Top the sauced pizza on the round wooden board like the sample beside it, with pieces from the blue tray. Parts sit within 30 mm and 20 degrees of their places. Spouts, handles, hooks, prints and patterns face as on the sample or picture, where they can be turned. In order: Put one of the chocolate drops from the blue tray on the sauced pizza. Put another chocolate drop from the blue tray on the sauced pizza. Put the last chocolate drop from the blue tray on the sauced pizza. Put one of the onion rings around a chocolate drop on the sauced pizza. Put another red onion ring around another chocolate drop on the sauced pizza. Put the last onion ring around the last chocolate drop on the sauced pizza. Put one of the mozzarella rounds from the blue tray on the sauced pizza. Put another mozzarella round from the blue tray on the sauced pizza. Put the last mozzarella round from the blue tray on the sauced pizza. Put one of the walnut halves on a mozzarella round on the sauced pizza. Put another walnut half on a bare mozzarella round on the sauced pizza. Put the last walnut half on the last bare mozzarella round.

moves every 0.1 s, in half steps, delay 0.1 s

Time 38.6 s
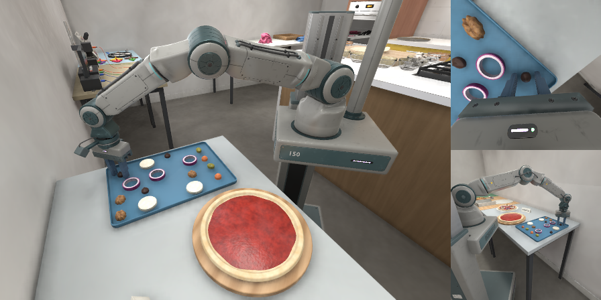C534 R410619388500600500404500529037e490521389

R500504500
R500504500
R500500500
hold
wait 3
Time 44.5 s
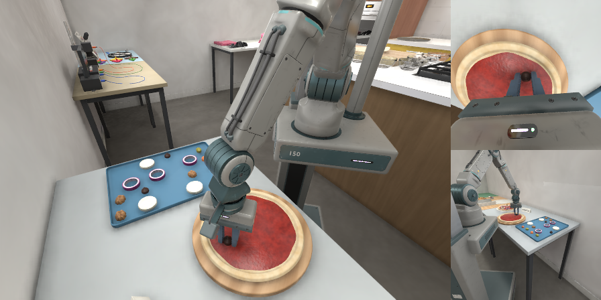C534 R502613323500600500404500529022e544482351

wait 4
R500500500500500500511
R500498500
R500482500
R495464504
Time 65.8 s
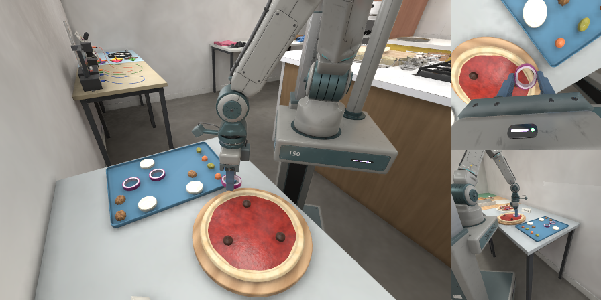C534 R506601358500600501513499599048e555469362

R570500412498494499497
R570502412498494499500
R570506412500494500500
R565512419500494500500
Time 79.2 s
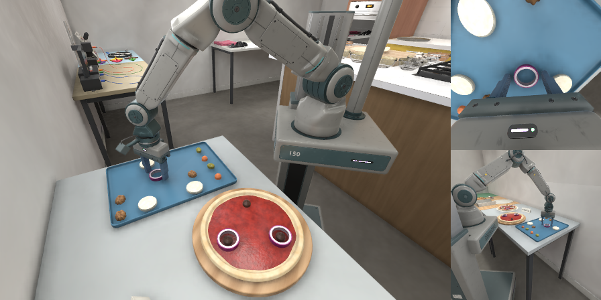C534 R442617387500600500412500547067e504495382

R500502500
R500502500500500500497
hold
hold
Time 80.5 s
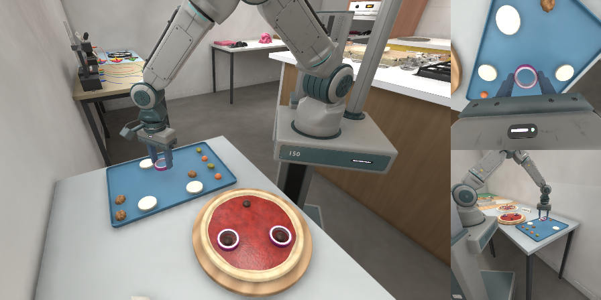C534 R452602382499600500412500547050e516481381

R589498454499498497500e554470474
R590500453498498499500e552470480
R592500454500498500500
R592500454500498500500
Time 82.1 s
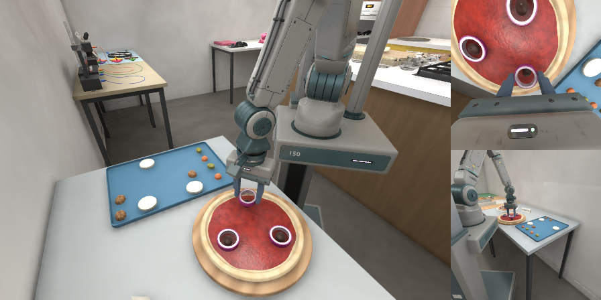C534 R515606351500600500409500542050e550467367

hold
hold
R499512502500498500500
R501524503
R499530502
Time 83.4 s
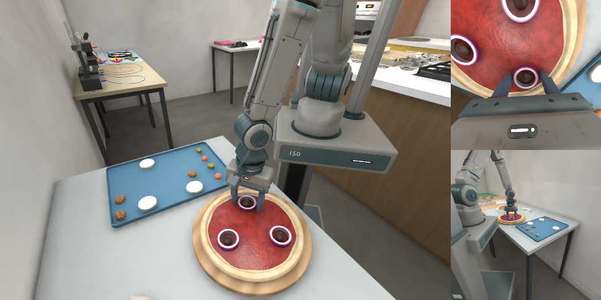C534 R515613351500600500409500541062e544472364

R496464502500498500500
R472450517500486500500
R442446531500472500500
R417464543501464498500e476490539
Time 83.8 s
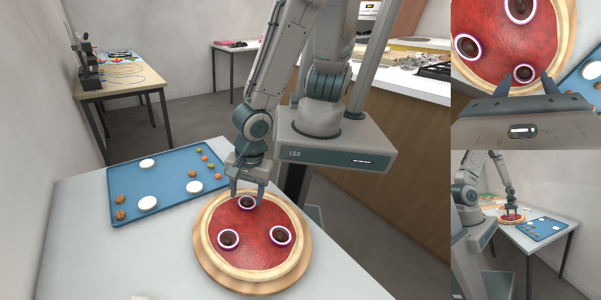C534 R513606352500600500407500537062e547468368

R406484549500462500505e452506530
R402498552500462500500
R401504553500464500500
R407522550502464501500
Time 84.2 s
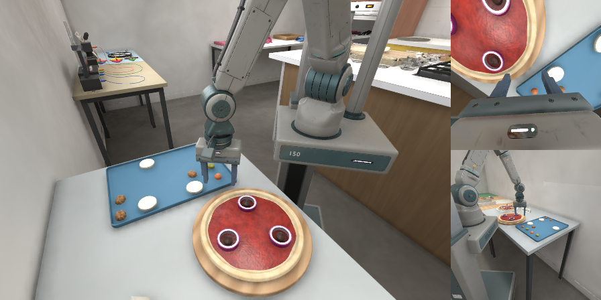C534 R494601362501600499401501510067e538468376

R420540542502462501500
R448548527500462500500
R475544512499466502500
R493526503501478503500
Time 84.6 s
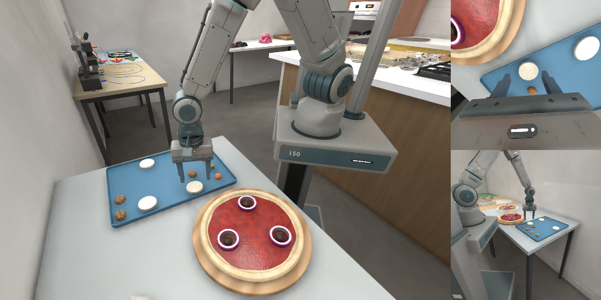C534 R477609371501600500402501482067e523475381

hold
R500500500500500500500
R502500501
R502502501
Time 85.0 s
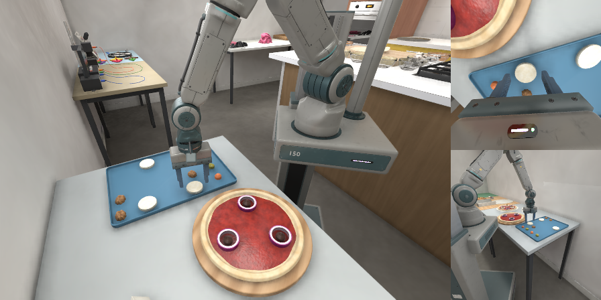C534 R476612372500600500404500472067e520477381

R502510501
R501520503
R501526503
R499524502499500502500
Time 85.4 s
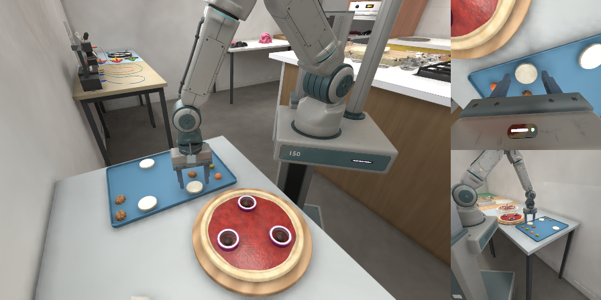C534 R476614372501600500404501473067e518479381

R500516500
R500508500500502500486
R500504500500512500500
R500504500500522500500
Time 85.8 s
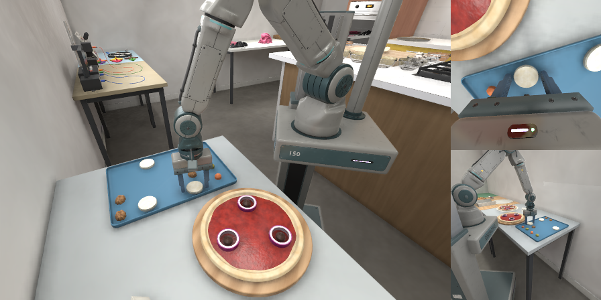C534 R476618372500600500404500473053e516481381

R501504498500526500500
R501502498500526500497
R502500501500520500500
R502500501500514500497
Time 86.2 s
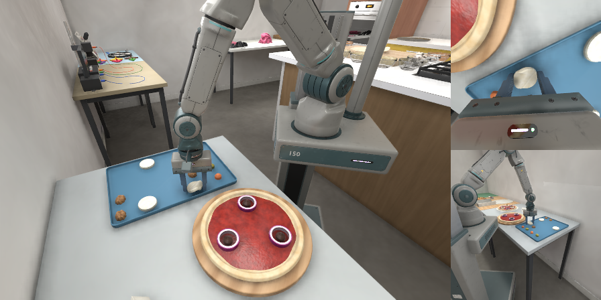C534 R476618372500600500400500490050e517481379

R500500500
hold
hold
R500484500
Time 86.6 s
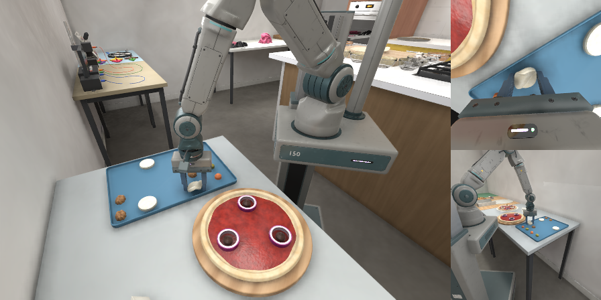C534 R476618372500600500400500497047e517481379

R501466498
R508442488501498498503
R517428475
R534436450500496500500
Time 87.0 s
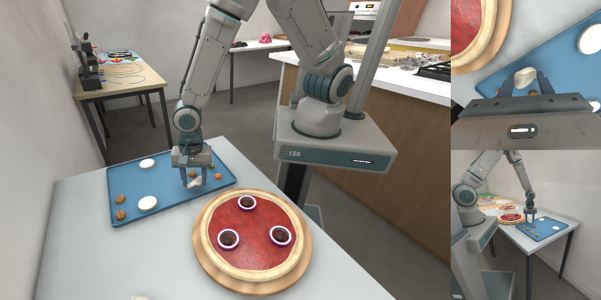C534 R477611371500600500400500496050e522477379

R548456433
R558478423500496500500
R561492418e547494460
R560498415500496500500e544500457
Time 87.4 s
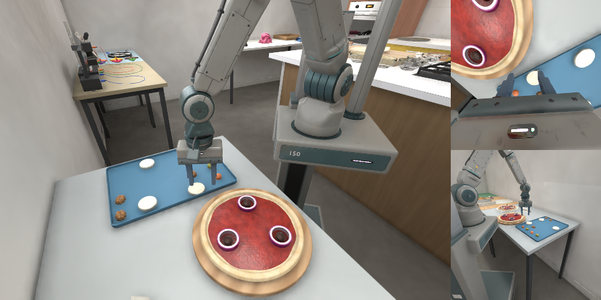C534 R486601358500600500400500494050e534470375

R560500415e542502461
R561500418498496499500e540504462
R561500418498496499500e539504464
R560500415500496500500
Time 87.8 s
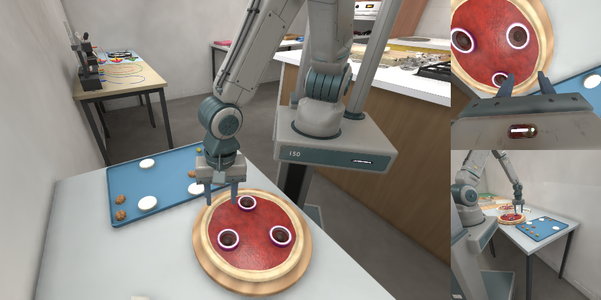C534 R499601340500600500400500491050e544470366

R559502417500496500500
R559512421
R553522430498496499500
R537530450
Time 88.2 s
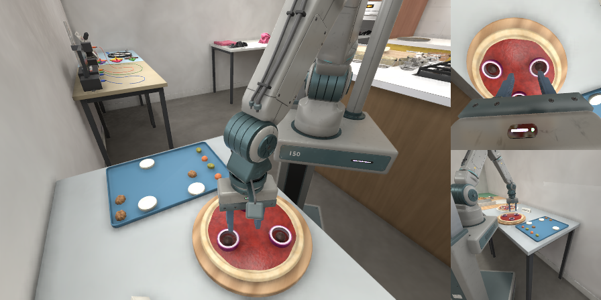C534 R512602322500600500401500489050e552473358

R518532474500496500500
R507520490
hold
hold
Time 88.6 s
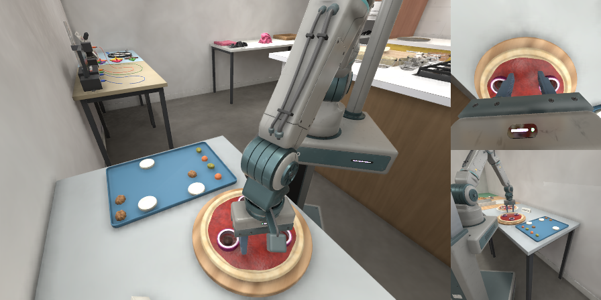C534 R517608315500600500401500486050e553477352

R499500502
hold
hold
R498482503500496500500
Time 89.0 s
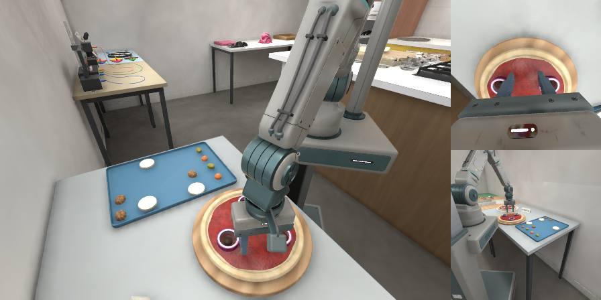C534 R517608315500600500401500486050e553477352

R493466510500490500500
R472466537500488500500
R452478567500490500500
R439488582500490500500
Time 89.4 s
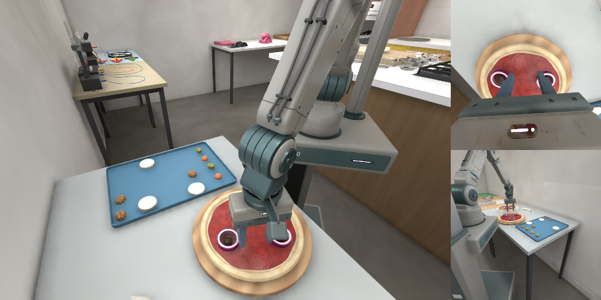C534 R515603319500600500402500480050e552474356

R437496585500488500516
R437500585500488500500
R436500587500488500500
R437500588500488500500
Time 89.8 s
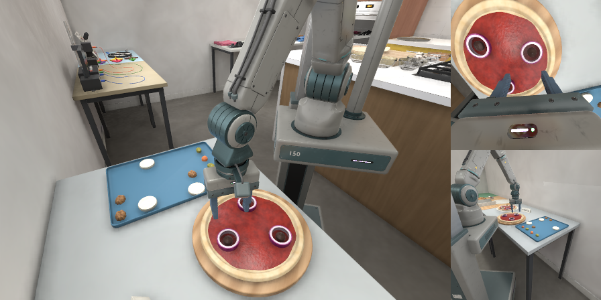C534 R502601337500600500404500472066e543470366

R438500586502488501500e462500537
R438502586502488501500e464502536
R440508585500490500500
R441524579500490500500
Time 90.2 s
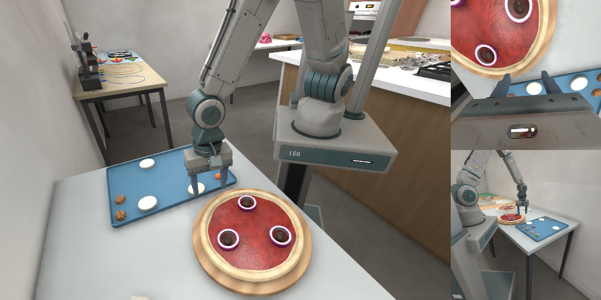C534 R488601355500600500407500463066e534470376

R449542567502488501500
R469548542502488501500
R486542520500490500500
R497524505
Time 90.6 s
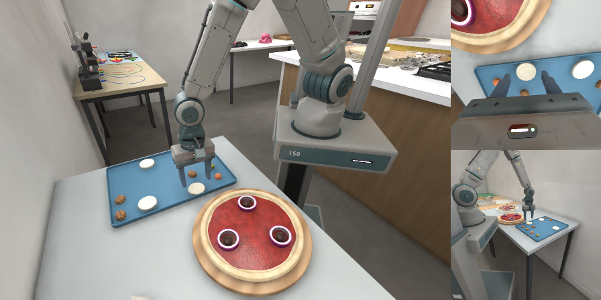C534 R478609369501600500410500456066e522475382

hold
hold
hold
R500510500
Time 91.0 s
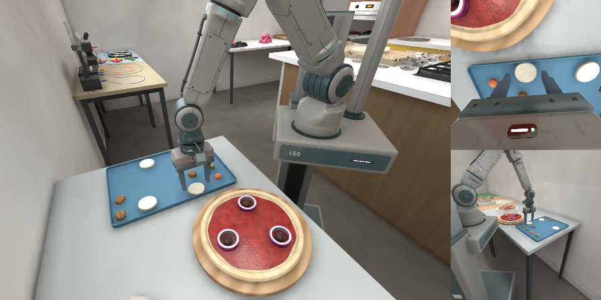C534 R478612370500600500411500453066e520477382

R500520500501498503500
R500526500
R501524498500500500500
R500516500
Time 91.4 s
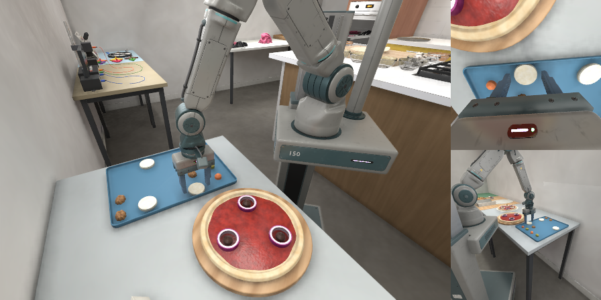C534 R478616370499600500412499453066e518479381

R500508500500502500486
R500504500500512500500
R500502500500522500500
R500502500500526500500
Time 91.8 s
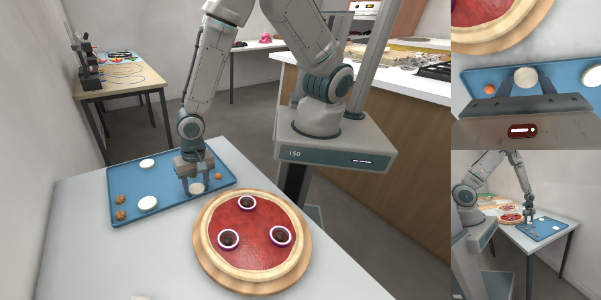C534 R478618370500600500410500456053e517481380

R500502500500526500496
R500502500500522500500
R500502500500514500500
hold
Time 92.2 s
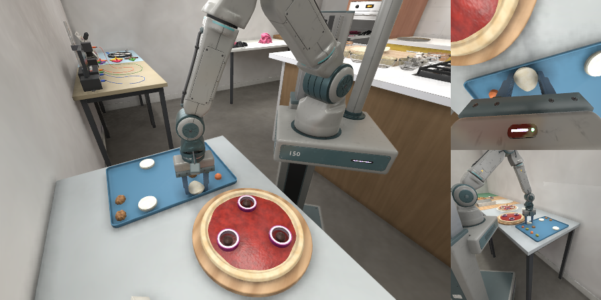C534 R478618370500600500404500473049e517481379

hold
hold
hold
R502482501
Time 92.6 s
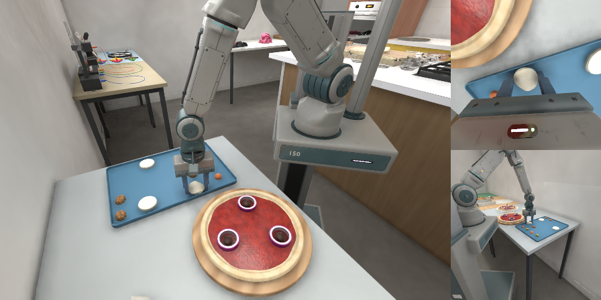C534 R478618370500600500403500476049e517481378

R504460498500502500500
R513436485
R524424468500504500500
R542436442
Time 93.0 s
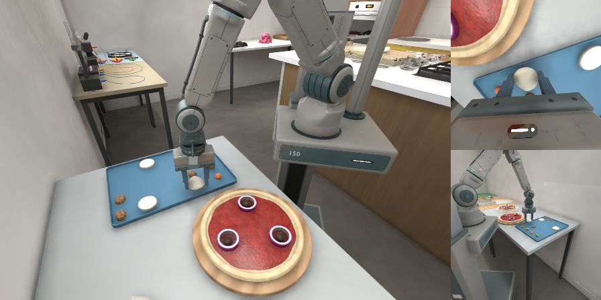C534 R479611369500600500403500477049e523476379

R558460423501504498500
R564484410501504498500
R566496407498504499500
R568500408498504499500
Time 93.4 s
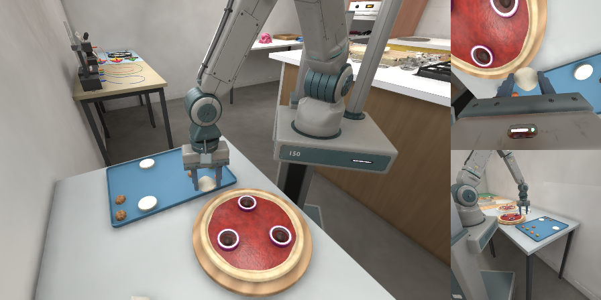C534 R490601353500600501402500480049e536470373

R568500408500504500500
R568500408500504500500
R568502408498504499500
R565510411498504499500
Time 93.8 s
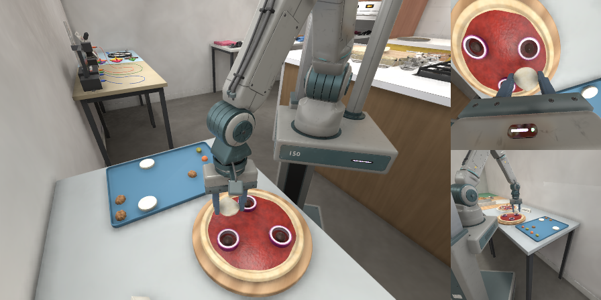C534 R504601333500600500402500483049e546471364

R559520417500504500500
R542530442500504500500e524528454
R524534468
R508522488498502499500
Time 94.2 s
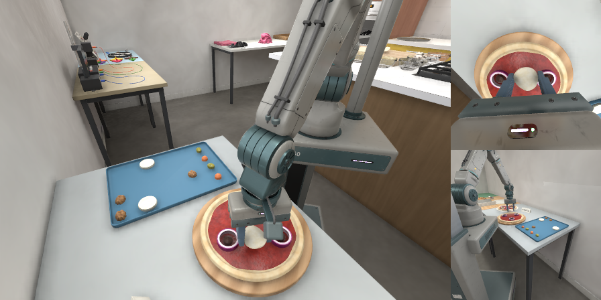C534 R517605317500600501401500486049e554475354

hold
hold
R500500500
hold
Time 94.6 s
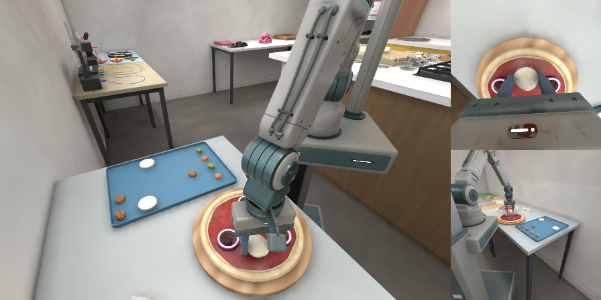C534 R518608315500600500401500487049e553477352

R500502500
R499508502
R499516502
R500520500
R500520500
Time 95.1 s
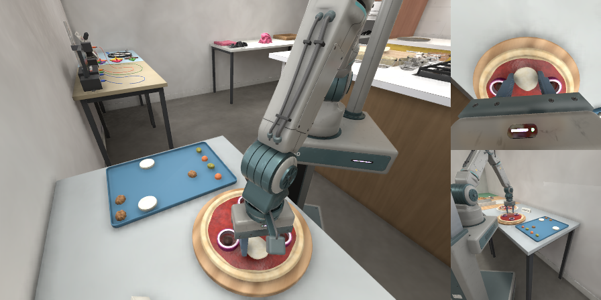C534 R518610315500600500401500487049e552478351

R500514500
R500508500499500502512
hold
hold
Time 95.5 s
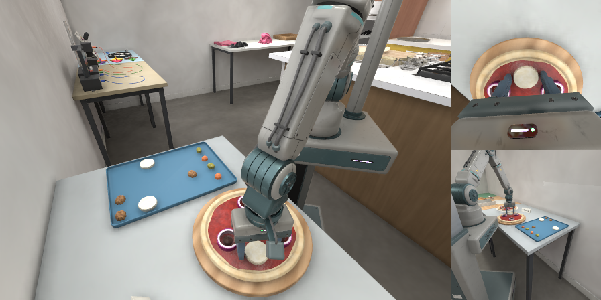C534 R518613315500600500401500487061e551480349

hold
R499498502
R499486502
R496470502
R478452511
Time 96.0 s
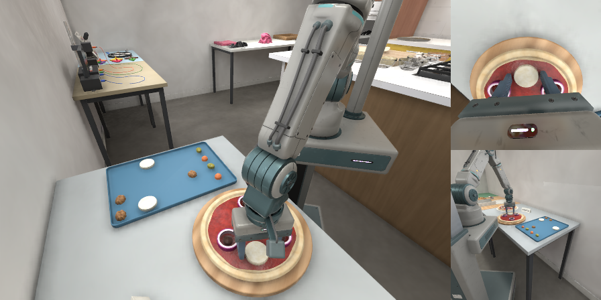C534 R518612315500600499401500487061e552479350

R454446524502498501500
R430460539
R415480546501498498505
R408492549
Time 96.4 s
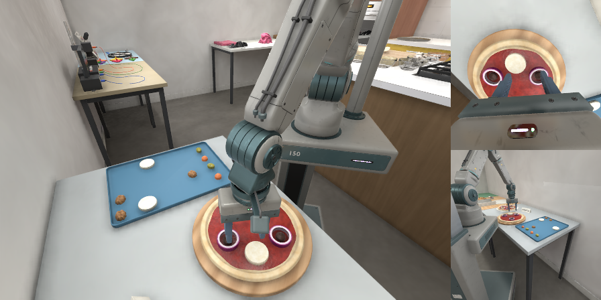C534 R509602320499600500401499486061e550474357

R406498549500498500500
R407500550
R408500549500498500500e452516518
R408500549500496500500
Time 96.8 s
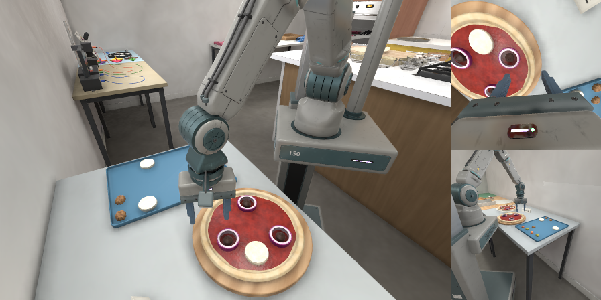C534 R489601331500600500401500484066e538476362

R408500549
R407498550501498503500
R407500550
R410502550500498500500
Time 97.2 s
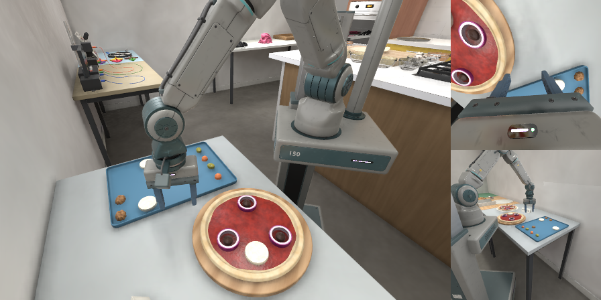C534 R469601342500600500402500482066e527480367

R411508548500498500500
R416524544
R428540538500498500500
R454546524
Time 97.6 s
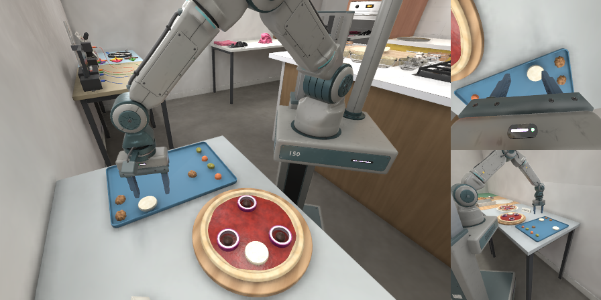C534 R450603352500600500402500481066e514488372

R480542511501498503500
R494524501
hold
R500500500
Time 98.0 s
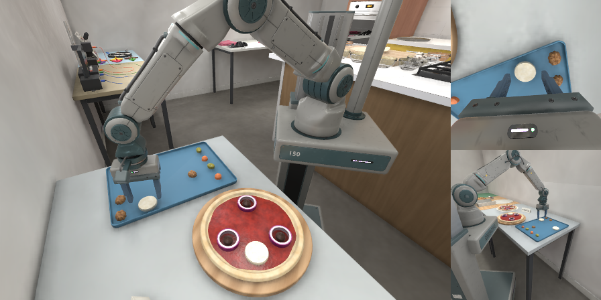C534 R443612355500600500402500480066e508495373

hold
hold
hold
R502510501498500499500
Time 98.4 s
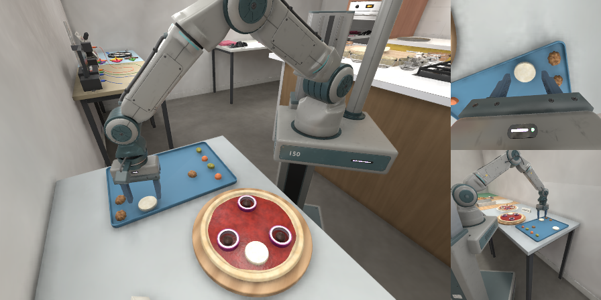C534 R443612355499600500402499480066e508495373

R503520502499500497500
R503526502
R502526501
R502518501
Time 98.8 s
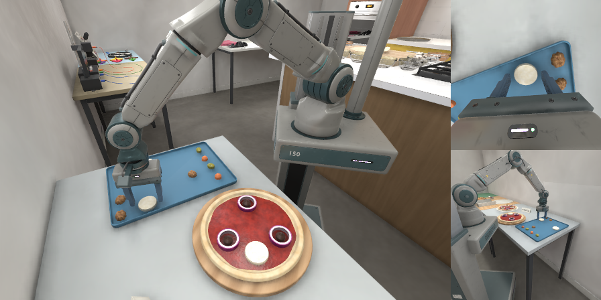C534 R444616356501600500402501480066e507497373

R500510500500502500486
R500504500500512500500
R500502500500522500500e506502487
R503502499500526500500
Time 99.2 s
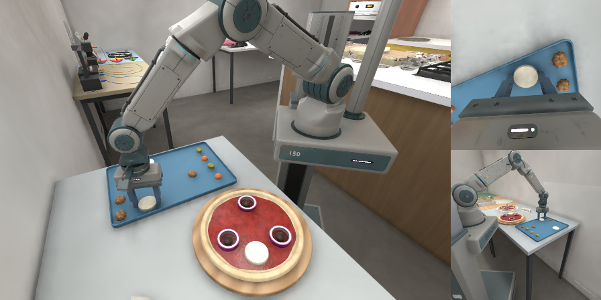C534 R444618356500600500401500486053e506499372

R501502498500526500496
R500502500500520500500
R501500503500514500500
hold
